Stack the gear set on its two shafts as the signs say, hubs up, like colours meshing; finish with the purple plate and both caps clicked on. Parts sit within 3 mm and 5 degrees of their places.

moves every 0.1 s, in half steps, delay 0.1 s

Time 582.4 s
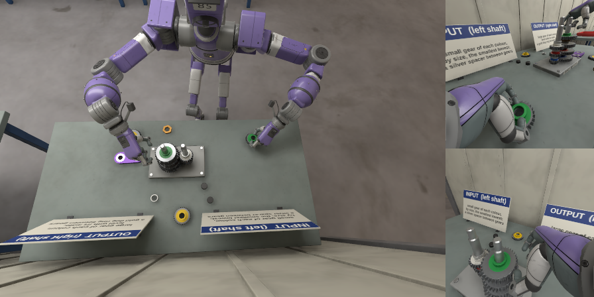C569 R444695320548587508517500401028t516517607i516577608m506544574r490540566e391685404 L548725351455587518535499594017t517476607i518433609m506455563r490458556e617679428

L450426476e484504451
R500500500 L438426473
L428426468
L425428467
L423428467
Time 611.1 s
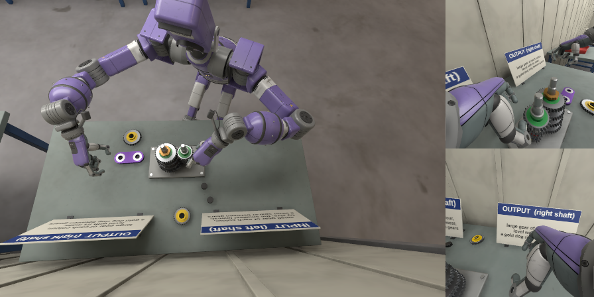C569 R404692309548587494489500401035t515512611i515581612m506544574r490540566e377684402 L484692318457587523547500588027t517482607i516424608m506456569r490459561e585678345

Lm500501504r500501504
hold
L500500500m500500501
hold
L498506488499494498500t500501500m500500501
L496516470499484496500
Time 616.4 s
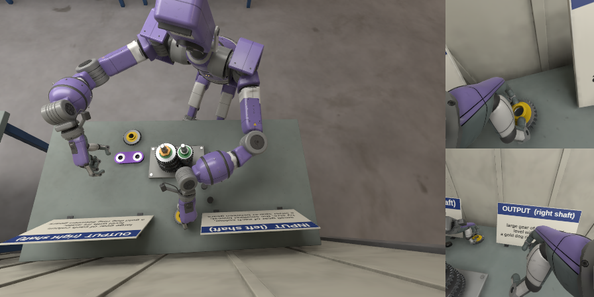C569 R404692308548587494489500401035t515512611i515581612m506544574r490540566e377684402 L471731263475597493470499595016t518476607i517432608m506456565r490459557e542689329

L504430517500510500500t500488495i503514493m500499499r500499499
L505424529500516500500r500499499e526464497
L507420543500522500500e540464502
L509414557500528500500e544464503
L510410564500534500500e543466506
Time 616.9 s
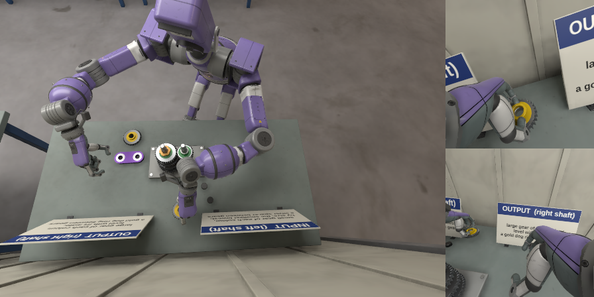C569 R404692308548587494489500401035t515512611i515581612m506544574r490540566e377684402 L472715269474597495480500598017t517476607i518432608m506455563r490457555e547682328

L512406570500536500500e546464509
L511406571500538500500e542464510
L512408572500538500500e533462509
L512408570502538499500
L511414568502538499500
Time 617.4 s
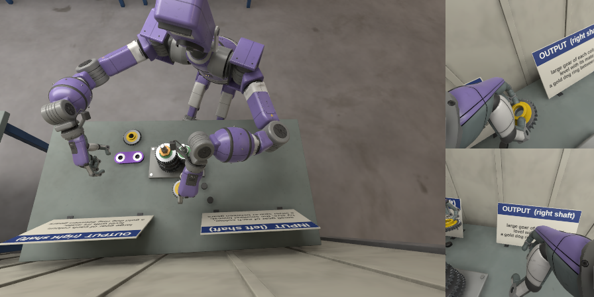C569 R404692308548587494489500401035t515512611i515581612m506544574r490540566e377684402 L474692287474597502511501599017t517476607i518432608m506455563r490457555e558673330

L511422568500538500500
L510438567501536502500
L511454571503534500500
L510474577502532499500
L511494571500526500500e527498512
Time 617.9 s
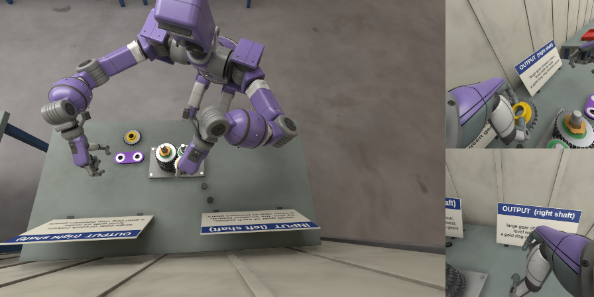C569 R404692309548587494489500401035t515512611i515581612m506544574r490540566e377684402 L477674307477597511544500590017t517476607i518432608m506455563r490457555e564667333

L509506562501522502500
L507508543503516500500
L504508525
L502504509500504500500
L501502504500502500500
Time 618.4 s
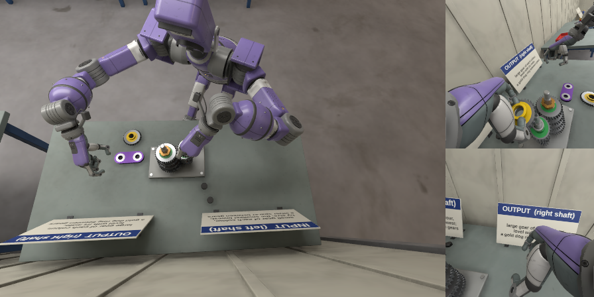C569 R404692309548587494489500401035t515512611i515581612m506544574r490540566e377684402 L479675319479597515556500583017t517476607i518432608m506455563r490457555e568668335

L500498503
hold
hold
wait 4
L489500509
L480502516
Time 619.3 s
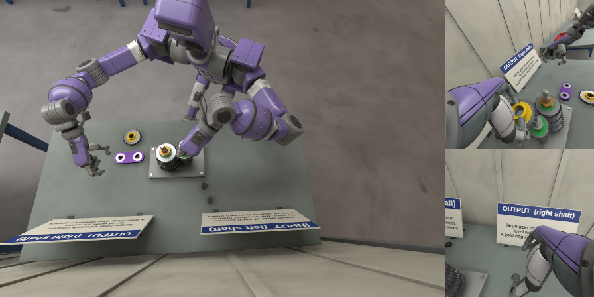C569 R404692309548587494489500401035t515512611i515581612m506544574r490540566e377684402 L479676319479597515557500582017t517476607i518432608m506455563r490457555e568668335

L472504520
L475506517
L484514512
L495522504
L500536500
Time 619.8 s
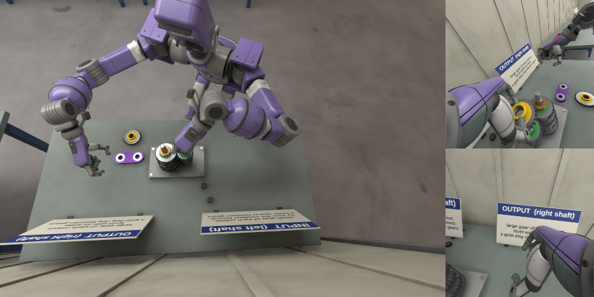C569 R404692309548587494489500401035t515512611i515581612m506544574r490540566e377684402 L474678323479597515557500582017t517476607i518432608m506455563r490457555e564669333

L500548500
L500556500
L502558499
L503538500e515516506
L501514502e508500504
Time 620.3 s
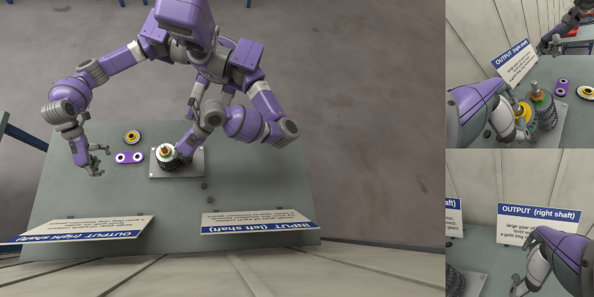C569 R404692309548587494489500401035t515512611i515581612m506544574r490540566e377684402 L474692323479597515557500582017t517476607i518432608m506455563r490457555e568676334

hold
hold
L500500500t500491497i501511495
Lt500497499i500504498
L500498500t500501500i500499500
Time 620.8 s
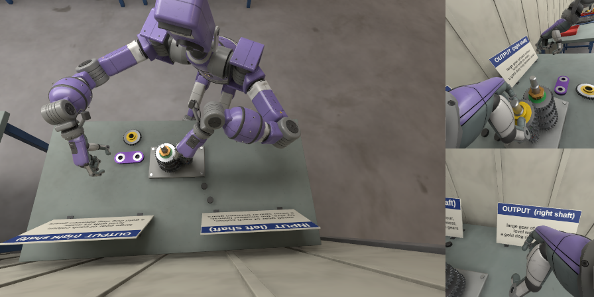C569 R404692309548587494489500401035t515512611i515581612m506544574r490540566e377684402 L474692323479597515557500582017t518476607i518432608m506455563r490457555e568675335

L500494500t500502500
L500472500t500502500i501498500
L500450500t499503500i500498500
L500440500t499505500i499494500m500501502r500501502
L500442500t499505500i499493499m500501506r500501505
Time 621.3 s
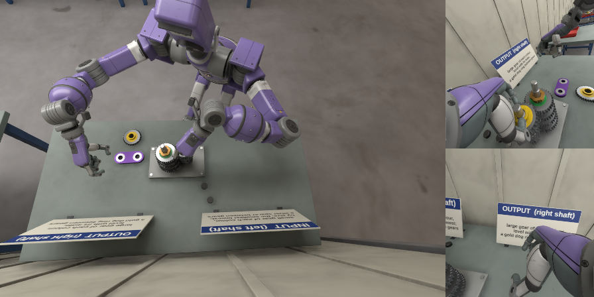C569 R404692309548587494489500401035t515512611i515581612m506544574r490540566e377684402 L474687323479597515557500582021t517478607i518430609m506455563r490457555e567673334

L500462500i499495499r500501506
L500486500m500500506r500501506
Lm500500505r500501505
L500500500m500501505r500501504
R499502506t501503496i501498496
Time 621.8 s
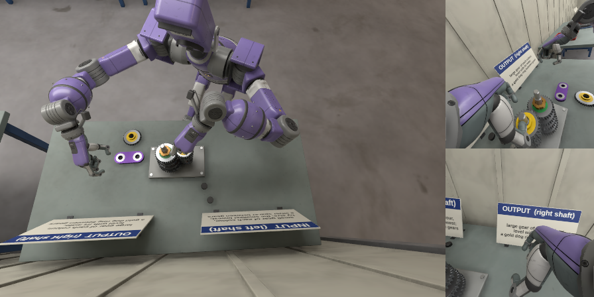C569 R404692309548587494489500401035t515512611i515581612m506544574r490540566e377684402 L474679323479597515557500582028t516483607i516423608m506456571r490459564e565669333

R497518528501500504500t500502500i500498500 Lm500500501
R494534553502500509500t500507499i501494499m500500498r500500498
R491548579502498512500t500503498i500497498m500500501r501500500
R490556590501498514500t500505498i500496498m500500499r500500499
R489560596502498516500t501509498i501492498m500500497r500500497
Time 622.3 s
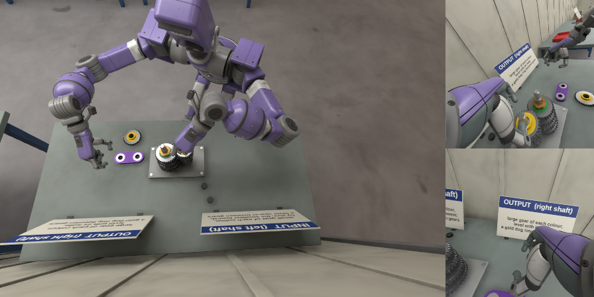C569 R403699318543590495489500401027t515518609i516576610m506544573r490540565e372687412 L474679323479597515557500582028t516483607i516423608m506456574r490460566e565669333

R489562598502498516500t500498500i500500498m500500501r500500501
R491558597503498513500t501496499i500504499m500500502r500500502
R491560597503498513500t500495499
R492552583503498513500
R494544569503498510500
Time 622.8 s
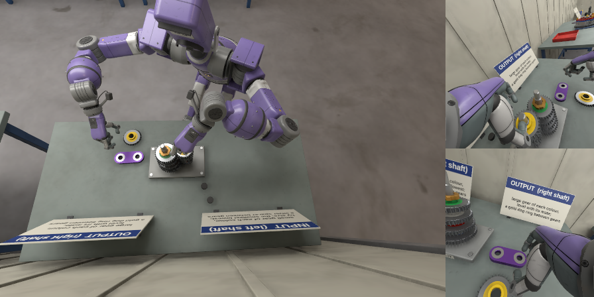C569 R400714343531595496490499400027t516518607i516576608m506544574r490540566e367687439 L474679323479597515557500582028t516483607i516423608m506456574r490460566e565669333

R495526542502498506500
R497510515
hold
hold
R500500500
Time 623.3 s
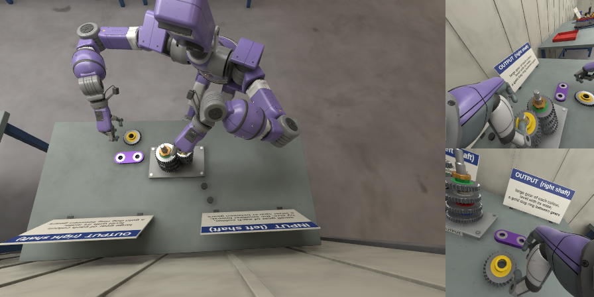C569 R399720353526597498491500400028t516517606i516577608m506544574r490540566e367683450 L474679323479597515557500582028t516483607i516423608m506456574r490460566e565669333

hold
hold
R522520498
R542538498
R547550498
R536548497501500502500
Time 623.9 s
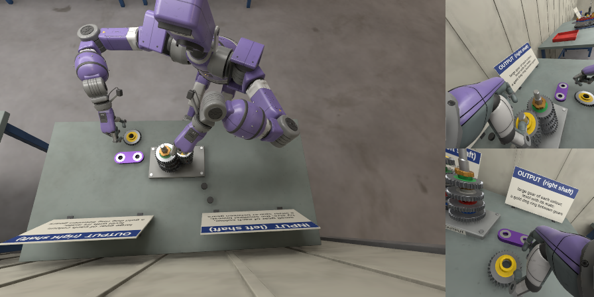C569 R404725352526597498491500400028t516517606i516577608m506544574r490540566e367686448 L474679323479597515557500582028t516483607i516423608m506456574r490460566e565669333

R520542499
R508534501
R500520500
hold
hold
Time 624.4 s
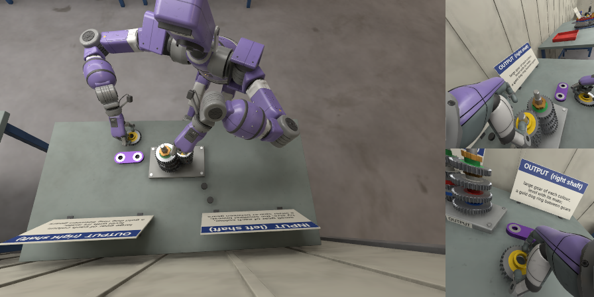C569 R408733352525597498491500400028t516517606i516577607m506544574r490540566e368689447 L474679323479597515557500582028t516483607i516423608m506456574r490460566e565669333

hold
Rt500505500i500495500
Rt501511500i501489500
Rt501511500i501488500
R500506500t501508500i501495500
Rt499498500
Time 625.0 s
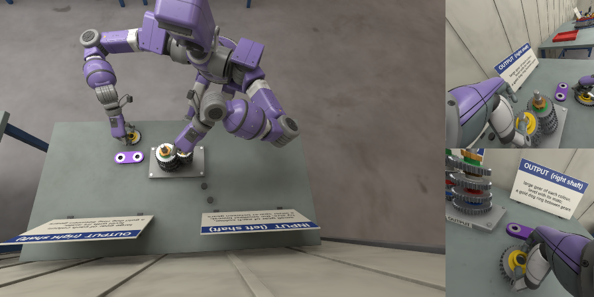C569 R407733352525597498491500400017t517524606i517568608m506544574r490540566e368689447 L474679323479597515557500582028t516483607i516423608m506456574r490460566e565669333

Rt499503498i501493497m500500497r500500497
Rt500509497i502488495
Rt500511497i502488495m500500497r500500497
Rt501514496i503485494m500500497r500500497
Rm500500497
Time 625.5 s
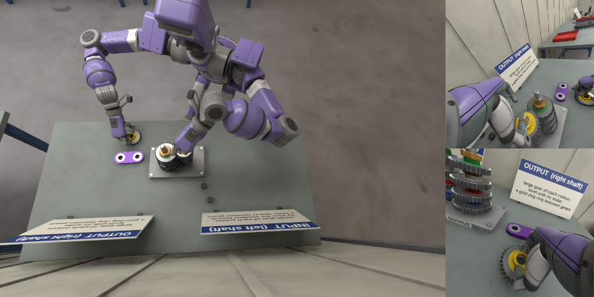C569 R408733352525597498491500400017t517524606i517568607m506544571r490540563e368689447 L474679323479597515557500582028t516483607i516423608m506456574r490460566e565669333

Rm500500497r500500497
Rm500500497r500501497
hold
R501498502i502484493m500500497r500501497 L507500489
R500486500 L521498468
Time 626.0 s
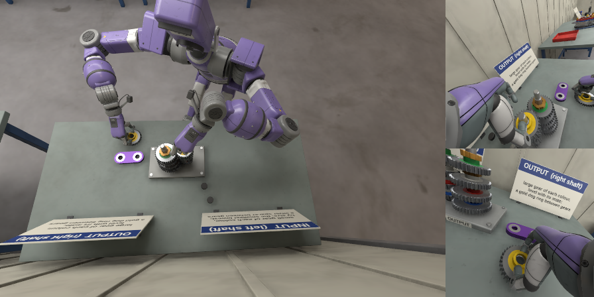C569 R408733352525597498491500400017t518524606i518568608m506544566r490541558e368689447 L474679323479597515557500582028t516483607i516423608m506456574r490460566e565669333

R502466499 L534510450
R506444495t501512495i502486493m500501498r500501499 L541536442
R514426489t501514494i502485492 L542554443
R523416481r500501499e496492457 L535552451
R536408474e497494438 L525538464e528514516
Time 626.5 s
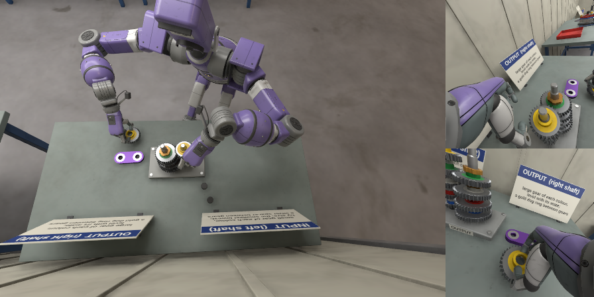C569 R409724351525597498491501400017t517524607i517567608m506545563r490542556e367688445 L482685312479597515557500582028t516483607i516423608m506456574r490460566e572674336

R546406468e500494420 L512518483
R552402463
R553404460
R554404459
R557402459
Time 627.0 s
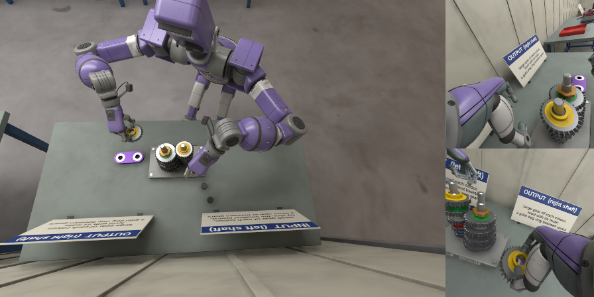C569 R420700343525597498491501400017t517524607i517567608m506545563r490543555e369685424 L485690307479597515557500582028t516483607i516423608m506456574r490460566e575676338

R559404458
R560410457
R563426454
R567446452
R563470454
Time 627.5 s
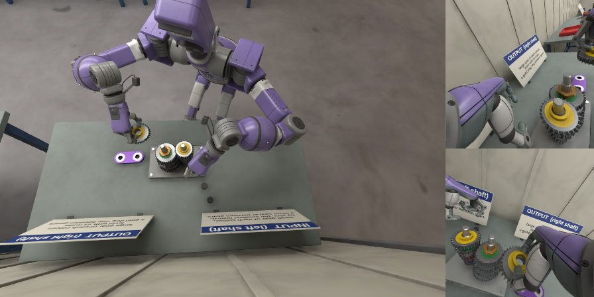C569 R435678332525597499491501400017t517524607i517567608m506545563r490543555e378674399 L485690307479597515557500582028t516483607i516423608m506456574r490460566e575676338

R557490459
R543502471
R526506482
R512504490
R505502496
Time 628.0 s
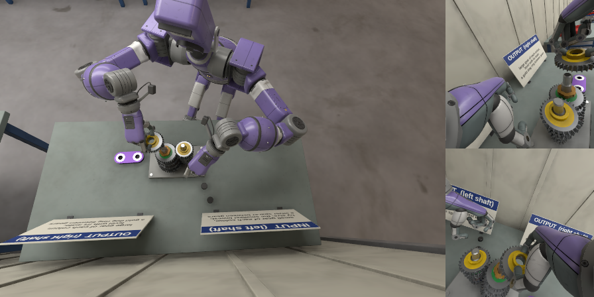C569 R448675323525597499491501400017t517524607i517567608m506545563r490543555e388670387 L485690307479597515557500582028t516483607i516423608m506456574r490460566e575676338

hold
hold
R500498500
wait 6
R513498500
R527500499
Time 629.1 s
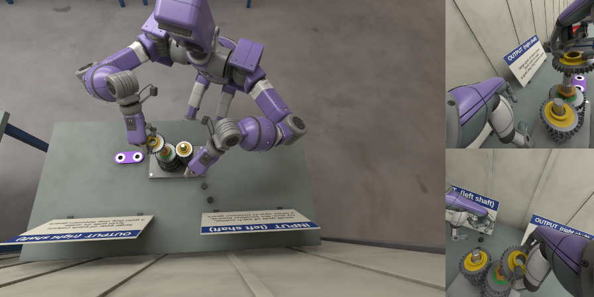C569 R449676323525597498491501400017t517524607i517567608m506545563r490543555e388671386 L485690307479597515557500582028t516483607i516423608m506456574r490460566e575676338

R534500498
R532502498
R519510498
R507522499
R498536501
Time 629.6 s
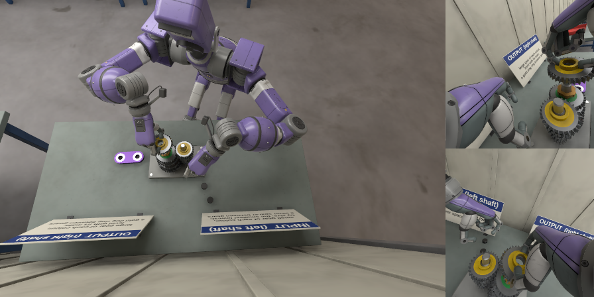C569 R456678322525597498491501400017t517524607i517567608m506545563r490543555e391671383 L485690307479597515557500582028t516483607i516423608m506456574r490460566e575676338

R498548501
R498556501
R500556500
R500536500
hold
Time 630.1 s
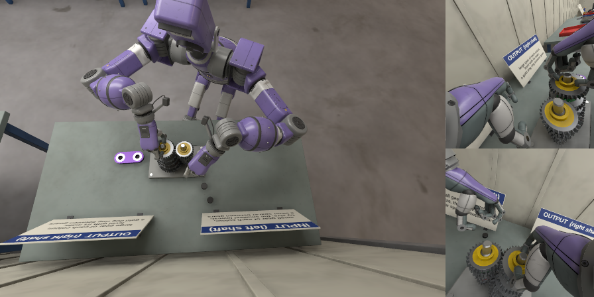C569 R456691322525597498491501400017t517524607i517567608m506545563r490543555e389679385 L485690307479597515557500582028t516483607i516423608m506456574r490460566e575676338

hold
R500498500
hold
R500500500t501507497i502492497
Rt499500500i500499500
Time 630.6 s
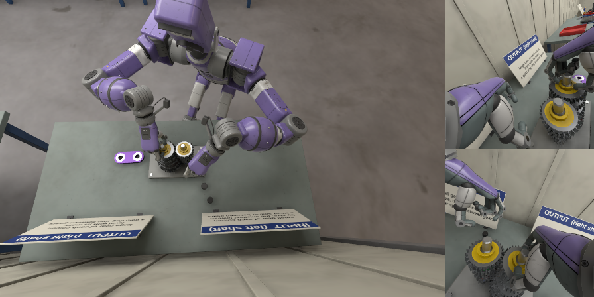C569 R456692322525597498491501400017t517524607i517567608m506545563r490543555e389679385 L485690307479597515557500582028t516483607i516423608m506456574r490460566e575676338

R500498500t500499500i500501500
Rt500498500i500502500
R500484500t500497500i500502500
R501460502t500497500i500502500
R501442502t499493500i499508499m500499504r500499504
